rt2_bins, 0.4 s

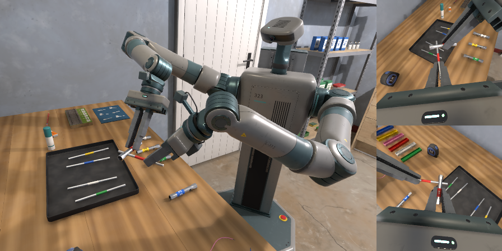R 615 -358 149, 62 0 -79, 0 -100 0, 14. L 651 -275 144, 0 -71 -70, -100 0 0, 7. Camera 1106 14 509, -84 -33 -43, -39 92 4

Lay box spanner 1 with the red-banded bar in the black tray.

0 128 128 128 128 128 128 255 128 105 128 128 128 128 254
